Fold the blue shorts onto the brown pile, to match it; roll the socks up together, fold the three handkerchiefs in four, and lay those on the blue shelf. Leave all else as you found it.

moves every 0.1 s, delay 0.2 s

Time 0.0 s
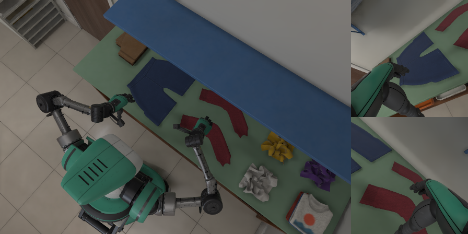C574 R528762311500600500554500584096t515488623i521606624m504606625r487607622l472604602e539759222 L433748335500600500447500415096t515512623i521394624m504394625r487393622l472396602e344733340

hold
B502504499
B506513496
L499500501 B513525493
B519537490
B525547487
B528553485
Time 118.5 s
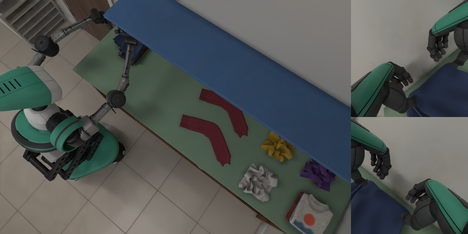C574 R444773463494597525542480588035t515522624i521572625m504572625r487572622l473574609e417762352 L419773483526597500425520437035t515478624i521428625m504428625r488428622l472425609e312747432

hold
hold
R500499499 L500498500
hold
hold
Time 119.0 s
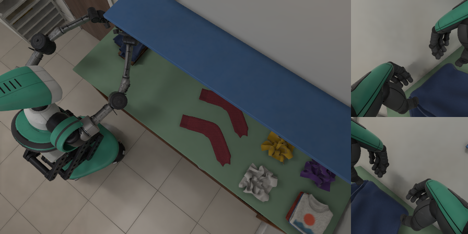C574 R444772462495597525542480588037t515521624i521572625m504573625r487573622l473575609e418762352 L418773482526597500425520437036t515479624i521428625m504427625r488427621l472425609e312747432

R498496491499499500500 L493496495500501500500
R495492480499499499500 L485491488500503501500
R493487468498498498500 L474485481501504501500
R491486460497497498500 L468483476501506501500
R492488455496496498500 L465484476501506502500
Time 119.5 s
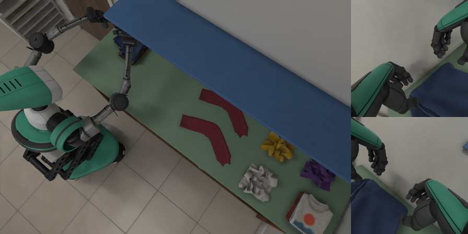C574 R443770457495597524541480589037t515521624i521572625m504573625r487573622l473575609e422764347 L415770479525597500423520439036t515479624i521428625m504427625r488427621l472425609e303745436

R494492454496496498500 L465488476501506502500e461492508
R497496454496496499500e518506466 L465491477501506503500e462492505
R498497454496496499500 L465493477501506503500e464495503
R499496453496496499500 L466492478501505503500
R499497452497496499500 L465492478502505504500
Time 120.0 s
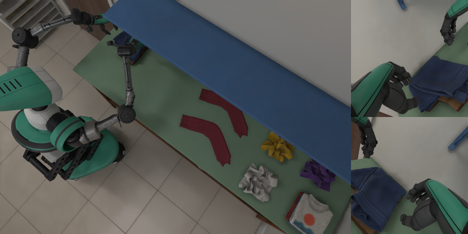C574 R440766437498598519536483592037t515521624i521572625m504573625r487574622l473575609e430768333 L399764469523597501418520447036t515479624i521428625m504427625r488427621l472425609e286742440

R501500452496496499500 L465494480502505504500
R503499453496496499500 L466495480502505504500
R505498453496496499500 L466496481502505504500
R506498452496496498500 L467495482502505503500e471498494
R506499455497496498500 L470497484501505503500e475498494
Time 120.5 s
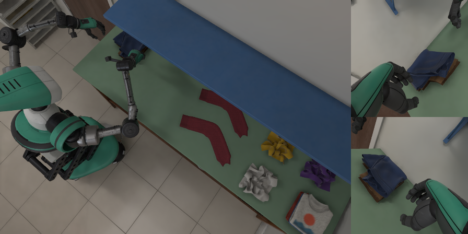C574 R440765413500599514529487595037t515521624i521572625m504573625r487574622l473575609e436770314 L381761459518598503413517455036t515479624i521428625m504427625r488427621l472425609e269742440

R506499461497497499500 L474498486501504503500e478502495
R506500471497497500500 L480499490501503503500
R505499480498498500500 L486499494501502502500
R502500489 L493500497
L497500499
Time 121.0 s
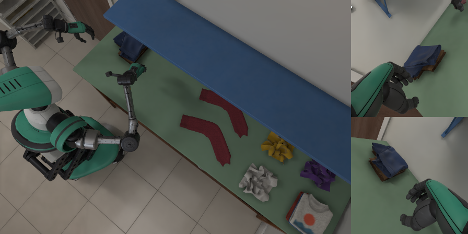C574 R443765391502600509523491597037t515521624i521572625m504573625r487574622l473575609e437770295 L366760451513599506409515462036t515479624i521428625m504427625r488427621l472425609e255743437

hold
hold
hold
B500497500
B500492500
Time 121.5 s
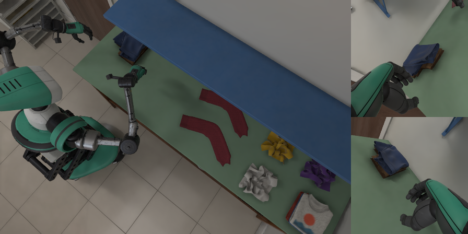C574 R443765389502600509522491597037t515521624i521572625m504573625r487574622l473575609e436770294 L364760451513599506408514462036t515479624i521428625m504427625r488427621l472425609e255743437

B501485500
B501479499
R502500499 B502472499
B502467500
B502461500
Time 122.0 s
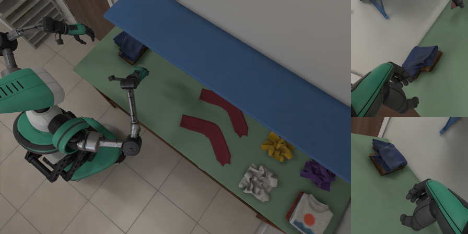C574 R447765386502600509523491597037t515521624i521572625m504573625r487574622l473575609e441770291 L369760448513599505408514463036t515479624i521428625m504427625r488427621l472425609e259743434

B502456499
B502450499
B503445499
B503441499
B503437499
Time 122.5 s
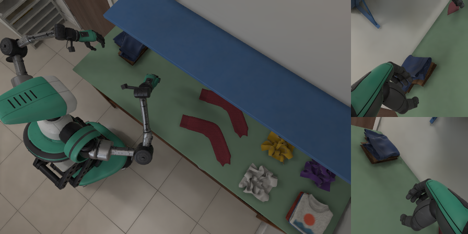C574 R467765372502600509523491597037t515521624i521572625m504573625r487574622l473575609e463770275 L388760434513599505408514463036t515479624i521428625m504427625r488427621l472425609e282743419

B503434499
B504430499
B504428499
B504425499
B504424499
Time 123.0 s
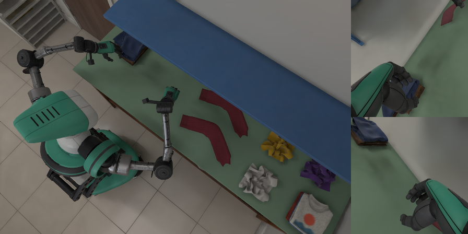C574 R492765354502600509523491597037t515521624i521572625m504573625r487574622l473575609e485770259 L414760416513599505408514463036t515479624i521428625m504427625r488427621l472425609e304743404

L500499499 B504423499
B503422498
B503422498
B504423499
B504424499
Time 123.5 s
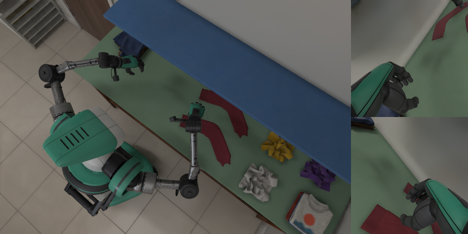C574 R528765329502600509524491597037t515521624i521572625m504573625r487574622l473575609e523770231 L450760391513599505408514464036t515479624i521428625m504427625r488427621l472425609e344743377

B504425499
B504427499
B504430499
B503433499
B503436499
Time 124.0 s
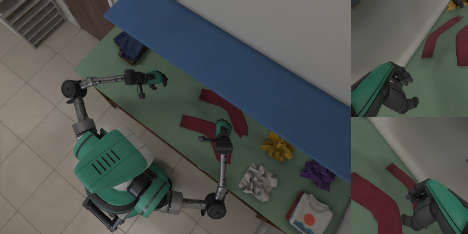C574 R557765308502600509524491597037t515521624i521572625m504573625r487574622l473575609e549770213 L479760370513599505408514464036t515479624i521428625m504427625r488427621l472425609e369743359

B503440499
B503445499
B502450499
B502454499
B502460499
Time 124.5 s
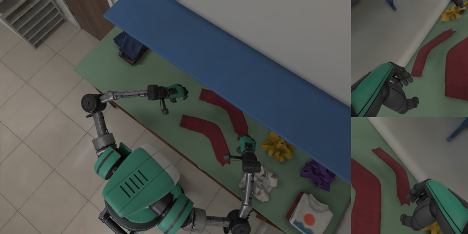C574 R583765288502600509524491597037t515521624i521572625m504573625r487574622l473575609e575770194 L506760351513599505408514464036t515479624i521428625m504427625r488427621l472425609e396743340

B502466499
B501472500
B501477500
B501484500
B501490499
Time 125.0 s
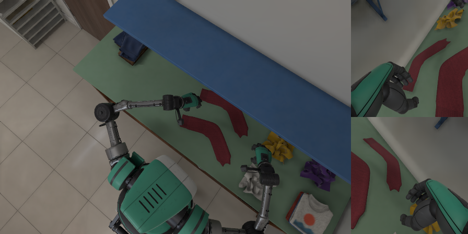C574 R599765276502600509525491597037t515521624i521572625m504573625r487574622l473575609e590770182 L522760340513599505408514464036t515479624i521428625m504427625r488427621l472425609e412743329

hold
hold
hold
hold
hold
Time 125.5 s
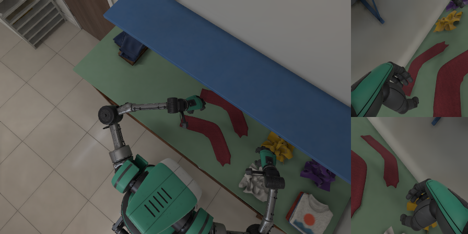C574 R603765274502600509525491596037t515521624i521572625m504573625r487574622l473575609e594770179 L526760337513599505408514465036t515479624i521428625m504427625r488427621l472425609e416743326

R498501506500503500500t500496500i500504500m500504500r500504500l500504500 L503503505500497501500t500504500i500496500m500497500r500497500l500497500
R495503514499506500500i500505500l500505500 L505507511499494501500t500505500i500495500m500495500r500495500l500496500
R492507523499510500500 L509513518499490502500
R491511528499513501500 L511516522498487502500
R491513530499514501500t500499500m500501500r500501500 L513518523498485502500
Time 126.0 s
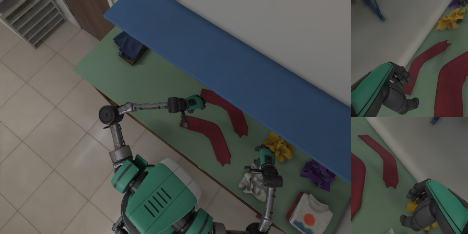C574 R602766277502600508530492595044t515517624i521576625m504576625r487577622l473579609e595770184 L527762340512599505410513459044t515482624i521424625m504424625r488423622l472421609e419743327

R491513530499515500500 L513519523499485502500
R490515530499515500500 L512520522499485503500
R490516528499514500500 L512521522499485503500e520497503
R490518527499514500500 L512522521499485502500e521497501
R491518527499514500500 L512521521499486502500
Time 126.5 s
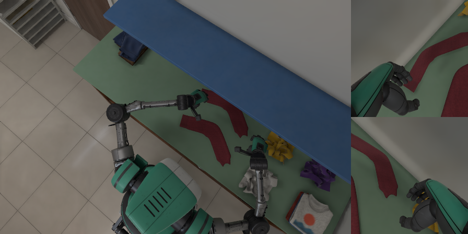C574 R598772291502600505552494585046t515516624i521577625m504578625r487578622l473580609e594772197 L533771350506600504421507439046t515484624i521423625m504422625r488422621l472421609e427743328

R490518527499515501500 L512522521499486502500
R490520528499515501500 L513523522499486502500
R490523527499515501500 L513524521498486501500
R492525524499514501500 L512524519499487501500
R494526516499511501500 L507525512499489501500
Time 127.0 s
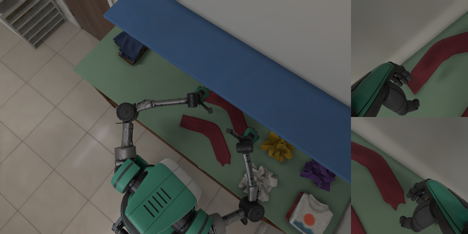C574 R593783307501600502574498567046t515516624i521577625m504578625r487578622l473580609e589774216 L540784363501600502441502419046t515484624i521423625m504422625r488422621l472421609e442744329

R497524508499507500500 L503523505500493501500
R499520502500504500500e500506500 L501519501500496500500e503504501
R499514500e501504497 L500515500
R499508499
L500502499
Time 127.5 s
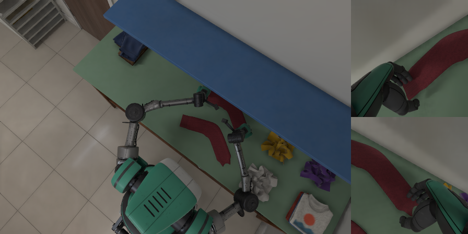C574 R591795313500600500583500556046t515516624i521577625m504578625r487578622l473580609e586777220 L543795367500600500453500412046t515484624i521423625m504422625r488422621l472421609e447747329

hold
hold
hold
L499499500
R500500499 L499499500
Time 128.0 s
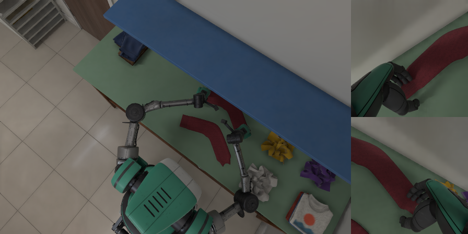C574 R591797313500600500583500556046t515516624i521577625m504578625r487578622l473580609e587778220 L543797367500600500453500412046t515484624i521423625m504422625r488422621l472421609e447748329

R500501499 L500501500
R500503500 L500503500
R500503500 L500504500
R500503500 L499503500
R500503500 L499503499
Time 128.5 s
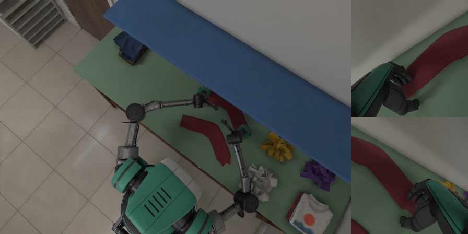C574 R591798313500600500583500556046t515516624i521577625m504578625r487578622l473580609e587778219 L543798367500600500453500412046t515484624i521423625m504423625r488422621l472421609e447748329

R500504500 L500504499
R500504500 L500504500
R500504500
R500504500
hold
hold
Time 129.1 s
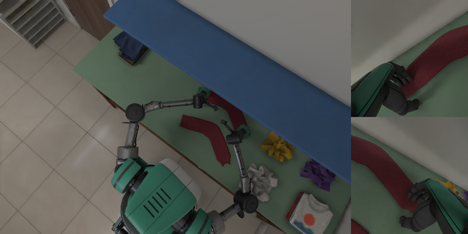C574 R591798313501600501583499556046t515516624i521577625m504577625r487578622l473580609e587779219 L543798367500600501453501412046t515484624i521423625m504422625r488422621l472421609e447748329

R500504500t500505500i500495500m500495500r500495500l500496500 Lt500494500i500505500m500505500r500505500l501505500
hold
Rt500505500r500495500l500496500 Lt500494500r500505500l500505500
Rt500505500i500495500m500495500r500494500l500496500 Lt500496500i500505500m500505500r500505500l500504500
Rt500505500i500495500r500494500l500495500 Lt500496500i500505500m500505500r500505500l500505500
Rt500505500m500495500r500494500l500495500 Li500505500m500505500r500505500l500505500
Rt500505500i500499500m500495500r500494500l500495500 Lt500496500i500506500m500505500r500505500l500505500
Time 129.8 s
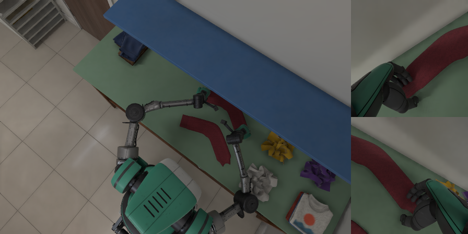C574 R591798313501600501583499556038t515522625i521575626m504573625r487570622l473574609e587779219 L543798368501600501453501412036t515476624i521425626m504425625r488429622l472428609e447748329

Rt500505500m500495500r500494500l500495500 Lt500496500i500506500m500506500r500505500l500505500
R499504499t500505500m500495500r500494500l500495500 Li500502500m500500499r500505500l500505500
Rt500505500m500495500r500494500l500495500 Lt499496500i500502499m500499499r500505500l500505500
Rt500505500m500499500r500494500l500495500 Lt499496500r500505500l500505500
Rt500505500r500494500l500495500 Lt500496500r500505500l500505500
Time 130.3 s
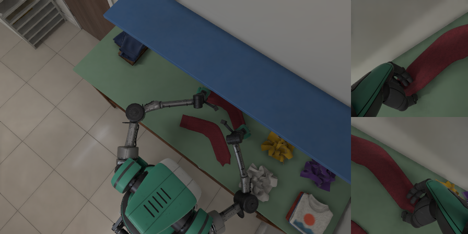C574 R591798313501600501583499556029t515528625i521575626m504570626r487562622l472567609e587779219 L543798368501600501453501412028t516471624i521427626m504429626r488436622l472435609e447748329

Rt500505500r500494500l500495500 Lt500496500i500501500r500505500l500506500
R499503500t500505500r500494500l500494500 Lt500496500r500505500l500506500
Rt500505500r500494500l500494500 Lt500496500r500505500l500506500
Rt500505500r500495499l500494500 Lt500496500r500505500l500506500
Rt500505500l500494500 Lt500496500r500505500l501506500
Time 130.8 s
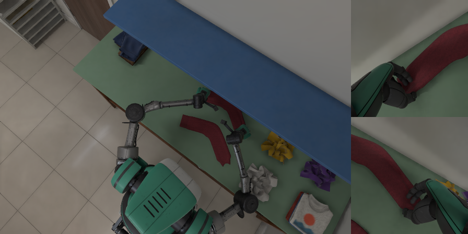C574 R591798313501600501583499556022t515536625i521575626m504570625r487552622l472559609e587779219 L543798367501600501453501411024t515466624i521426626m504427625r488444622l472444609e447748329

R499504499t500506500l500494500 Lt500496500r500505500
Rt500506500 Lt500496500r500504500
Lt500496500
Rt500507497i500494499m500497499r500514501l499509500 Lt500495500
Rt502523490i500484497m500491498r500517500l500517500 Lt500495500
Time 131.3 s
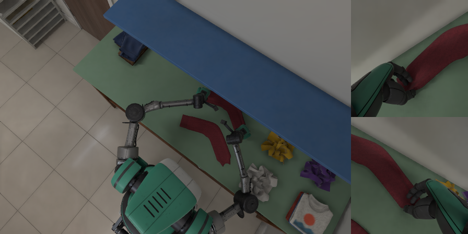C574 R591798313501600501583499556014t515544625i521576626m504570626r487547621l472549610e587779219 L543798367501600501453501412018t515460625i521426626m504427625r488452622l473451610e447748329

Rt504535480i499477494m500487496 L499505500
R500504500t505531480i499479494m500488496 Lt500494497i500505499m500501500r499486500l498490501
R500504500t504524484r500501500 Lt502479490i500515497m500508499r500481500l500480500
L499504499t504465480i500523494m500512497r500485500l500483499
L500504499t505468481i500522494m501512497
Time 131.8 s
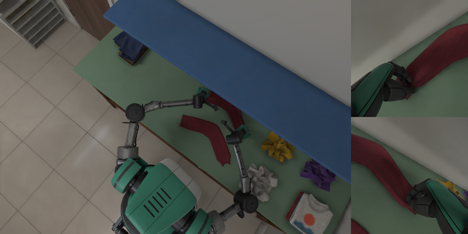C574 R591799313500600501583499556000t515563618i521566624m504562624r487564621l472566610e587779219 L543798367501600501453501412009t515451623i521427625m504428625r487446622l472446610e447748329

R500500500500500500500t500484507i500499501m500498502r500496500l500494500 L501500501500500500500t504472482
L501501501i499522493
R501501501i500497500m500497501r500495500l500494500
Ri500496500m500495500r500495500l501494500 L500501500
Ri500496500r500495500l500494500
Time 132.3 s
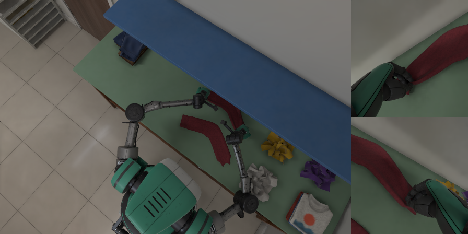C574 R591798313501600501583499556000t515555622i521566625m504561625r487561621l472561610e587779219 L543798367501600501454501411000t516442620i522430625m504433624r487435622l472432609e446748329

Ri500496500m500495500r500495500l500494500
Ri500496500m501495500r500495500l500494499
Ri500496500m501494500r500495500l500495499
Ri500495500m500494500r500495500
Ri500495500m500494499r500495500
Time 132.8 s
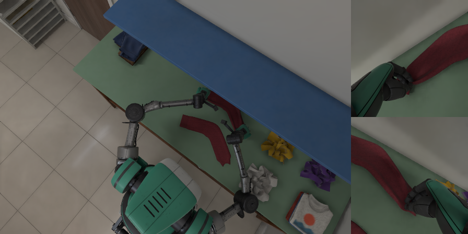C574 R592798313501600501583499556000t515548624i521561625m504556626r487553621l472552610e587779219 L543798367501600501453501411000t516442620i522430625m504433624r487435622l472432609e446748329

Ri500494500m500493499
Ri500494500
Ri500493499
Ri500492498
Rt501512496i499493497m501495497
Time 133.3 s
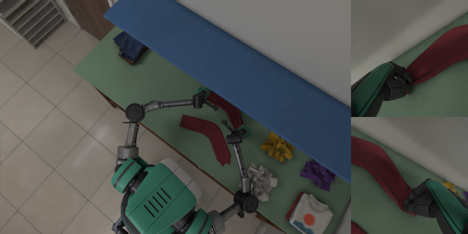C574 R592798313501600501583499556000t515544625i521555626m504550627r487547622l472549609e587779219 L543798367501600501453501411000t516442620i522430625m504433624r487435622l472432609e446748329

Rt503528488i498486494m501491495
Rt506541477i497479489m501488493
Rt507542475i498476488m501488493
Rt507540476i497476488
hold
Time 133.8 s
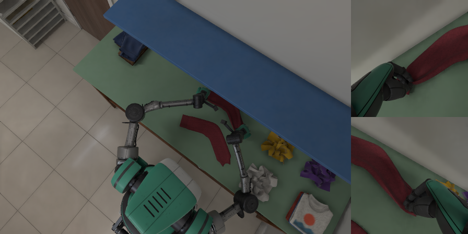C574 R591798313501600501583499556000t514549624i522553626m504548625r487547621l472549609e587779219 L543798367501600501453501411000t516442620i522430625m504433624r487435622l472432609e446748329

R500499500t505527485i498484492m500495496r500506501l499505502
R500495500500500499500t502499498i499504499m499515503r499517502l498514502
R501492502t501475502i498520500m499527501r499526501l500525501
R502491504501500498500t501467503i497524501m499525501r500525500l502525499
R504494507t501468502i499517500m501515499r501514498
R506497509i499508499m501507499r501506499
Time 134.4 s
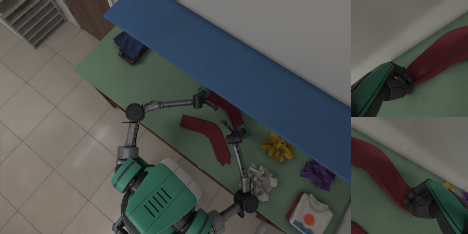C574 R592797313502600501583498556000t514548622i523559626m503561627r486563623l470563611e587778219 L543798367501600501453501411000t516442620i522430625m504433624r487435622l472432609e446748329

R505502508
R503504505
R501506501
R500505500
R500504500
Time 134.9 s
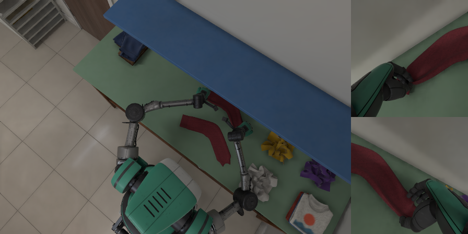C574 R594796317503600502583497556046t515516624i521577625m504577625r487577622l473580609e586777222 L543798367501600501453501411000t516442620i522430625m504433624r487435622l472432609e446748329

hold
hold
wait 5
R501501500
R501502500
R500503500
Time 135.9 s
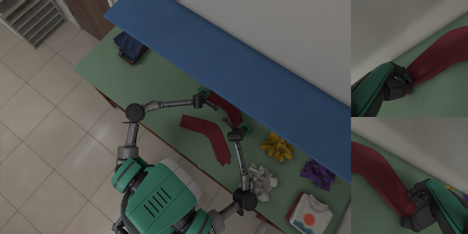C574 R594797317503600502583497556047t515516624i521577625m504578625r487577622l473580609e586778222 L543798367501600501453501411000t516442620i522430625m504433624r487435622l472432609e446748329

R500504500
R500504500
R500504500
R500504500
hold
Rt499500500
